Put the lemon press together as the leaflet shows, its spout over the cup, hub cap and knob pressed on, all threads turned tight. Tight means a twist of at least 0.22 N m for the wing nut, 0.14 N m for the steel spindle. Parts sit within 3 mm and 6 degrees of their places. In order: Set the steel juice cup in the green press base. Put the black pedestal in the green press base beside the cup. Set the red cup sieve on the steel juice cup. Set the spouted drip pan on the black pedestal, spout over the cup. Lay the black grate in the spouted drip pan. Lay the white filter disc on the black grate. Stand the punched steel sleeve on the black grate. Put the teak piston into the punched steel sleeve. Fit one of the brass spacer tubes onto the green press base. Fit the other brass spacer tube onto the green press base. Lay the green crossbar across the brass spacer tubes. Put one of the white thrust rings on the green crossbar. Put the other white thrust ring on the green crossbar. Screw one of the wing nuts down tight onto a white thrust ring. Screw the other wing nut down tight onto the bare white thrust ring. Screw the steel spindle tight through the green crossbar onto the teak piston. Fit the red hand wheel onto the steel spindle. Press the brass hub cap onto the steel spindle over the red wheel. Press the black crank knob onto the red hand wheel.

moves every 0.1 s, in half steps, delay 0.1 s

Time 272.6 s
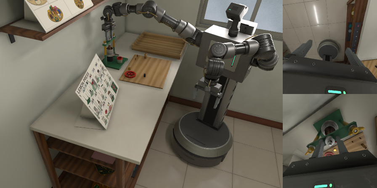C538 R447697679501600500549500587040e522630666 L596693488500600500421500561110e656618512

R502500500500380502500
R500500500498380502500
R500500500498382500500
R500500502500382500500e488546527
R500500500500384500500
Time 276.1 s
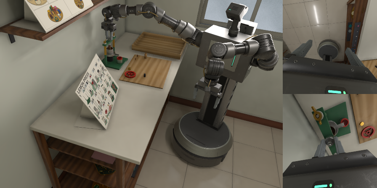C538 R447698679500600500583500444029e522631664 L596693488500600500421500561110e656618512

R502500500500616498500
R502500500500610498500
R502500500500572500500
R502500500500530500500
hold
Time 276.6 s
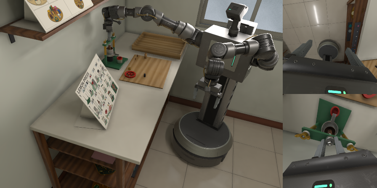C538 R447698679500600500515500401029e519636662 L596693488500600500421500561110e656618512

hold
R502500500500500500510
R502500500500500500509
hold
hold
R500494500
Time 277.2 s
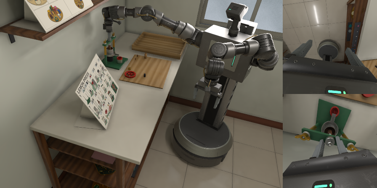C538 R447698679500600500515500401038e519636662 L596693488500600500421500561110e656618512

R500474500
R500452500
R500442500
R502448498
R505468486500498500500
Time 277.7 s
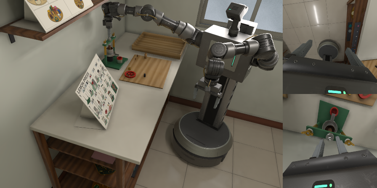C538 R447688679500600500515500401038e519634660 L596693488500600500421500561110e656618512

R506488470500494500500
R510498449500488500500
R515500431500482500500
R522502412500476500500
R529510404500474500540
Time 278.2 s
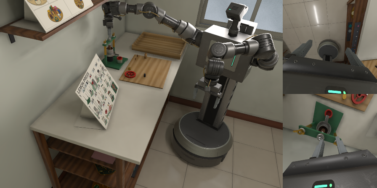C538 R449686667500600500525500403038e522628656 L596693488500600500421500561110e656618512

R539522407500472500540
R548536414500470500540
R555550430500472498540
R560560442498472498539
R565570453498472500500
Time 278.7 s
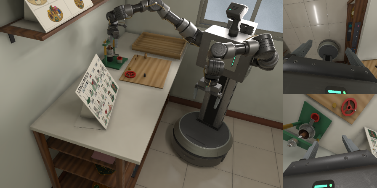C538 R461695646500600500548500412083e528617655 L596693488500600500421500561110e656618512

R569576457498472500500
R573580461500472500500e504502534
R571580461500472500500e500506522
R571580459498472500500
R569580461498474498500
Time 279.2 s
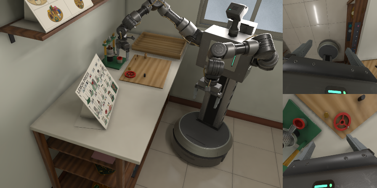C538 R480717634499600500570500428104e529617665 L596693488500600500421500561110e656618512

R562578467500478498500
R550570474500480500500
R537558479498486500500
R525546486498490500500
R514532493
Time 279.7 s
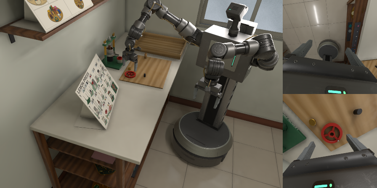C538 R491733628500600500579500439104e526622665 L596693488500600500421500561110e656618512

R506518498
R500508500
hold
hold
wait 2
R502518498
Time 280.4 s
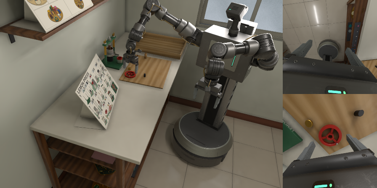C538 R492736627500600499580500440104e524625664 L596693488500600500421500561110e656618512

R502536498502500498500
R500544498
R498538498
R500526500
R502512502
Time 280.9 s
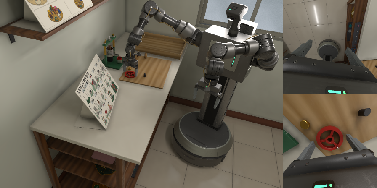C538 R492745627501600500580499440104e521631661 L596693488500600500421500561110e656618512

R502504500
hold
hold
hold
hold
R500498500500500500460
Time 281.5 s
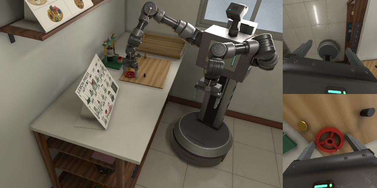C538 R492746627501600500580500440104e521631661 L596693488500600500421500561110e656618512

R500500500500500500460
R500500500500500500460
R500500500500500500460
R500500500500500500490
R500500500500500500490
R502494500500500500490
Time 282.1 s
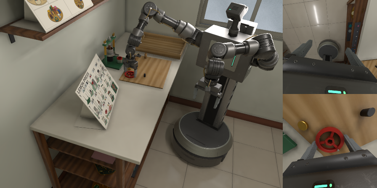C538 R492746627501600500580500440087e521631661 L596693488500600500421500561110e656618512

R502484500e508486499
R500474500e512478501
R500466500
R500462500
R502464502
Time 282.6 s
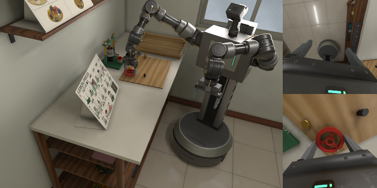C538 R492740627501600500580500440087e523628662 L596693488500600500421500561110e656618512

R502470502
R500480500
R500490498500490500500
R500496498500476500500
R500498500500450500500
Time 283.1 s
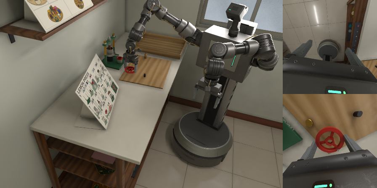C538 R492735627501600500583499444087e525624663 L596693488500600500421500561110e656618512

R500500500498418500500
R500500502498394500500e506482477
R500498500500384500500
R500498500500384502500e503490488
R502500500500384502500
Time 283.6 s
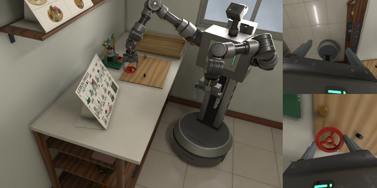C538 R492735627501600500595499531087e526620658 L596693488500600500421500561110e656618512

R500500500498386500500e500502506
R500498500500384500500
R500500500500400500500e499506508
R502498500500428500500
R498492504500458500500
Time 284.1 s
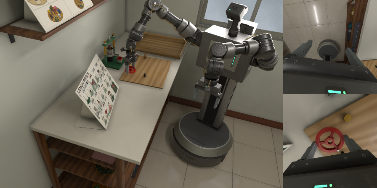C538 R492735627500600500537500593087e526621658 L596693488500600500421500561110e656618512

R491480511500476500500
R483464517500482500500
R476448528500480500500
R467432538500474500500e520474531
R457418549500468500500e523474534
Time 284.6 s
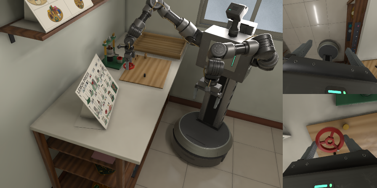C538 R488727632500600500518500598087e529617660 L596693488500600500421500561110e656618512

R454410555500466500500e526470522
R450408558500464500500e525472512
R448408558502462500500e518480505
R448412558502462500500e513482491
R444418562500464500500
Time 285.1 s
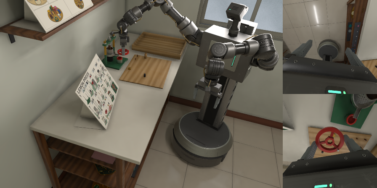C538 R474702647500600500484500599087e535610665 L596693488500600500421500561110e656618512

R441422566500464500500
R437432573500462500500
R433446575502462500500
R433462577502464502500
R433476577500466502500
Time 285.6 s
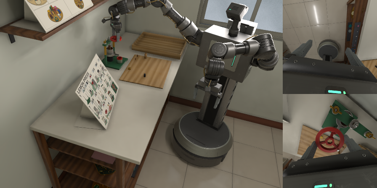C538 R460687663501600500456500590087e533611660 L596693488500600500421500561110e656618512

R439486569500470500500
R450496558500476500500
R465500541500484502500
R478502528500490502500
R489500513
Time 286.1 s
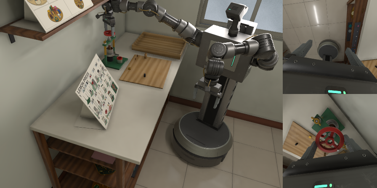C538 R447685678501600500438500578087e523626662 L596693488500600500421500561110e656618512

R496498504500498500500
hold
hold
hold
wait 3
R504514500500498500500
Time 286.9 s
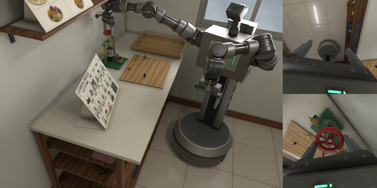C538 R446684679501600500437500577087e522630663 L596693488500600500421500561110e656618512

R506528502500496502500
R506528502
R502518500
R500512500
R500514500
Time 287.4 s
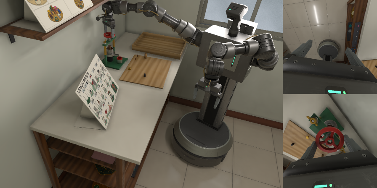C538 R447689679500600500435500576087e523628663 L596693488500600500421500561110e656618512

R500518500
R502520500
R502516500
R502510500
hold
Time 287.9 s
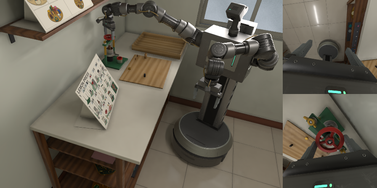C538 R447694679500600500435500576087e522629664 L596693488500600500421500561110e656618512

hold
R500500500
hold
hold
R500500500500500500510
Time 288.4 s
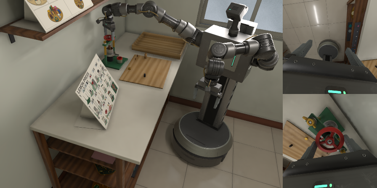C538 R447695679500600500435500576087e522629664 L596693488500600500421500561110e656618512

R500500500500500500509
hold
hold
R502490500
R502472500
R502458498
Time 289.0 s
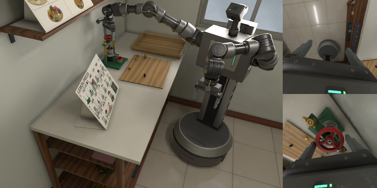C538 R447694679500600500435500576096e522629664 L596693488500600500421500561110e656618512

R502456500
R506466496
R517484489
R534496475
R551498462
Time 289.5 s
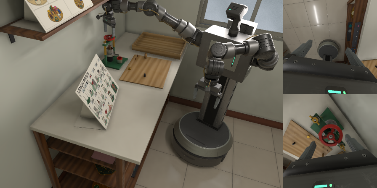C538 R449686677500600500435500576096e526622662 L596693488500600500421500561110e656618512

R571500451
R584506442
R588518438500500498460
R586532440500500498460
R578550446500500498460e531478536
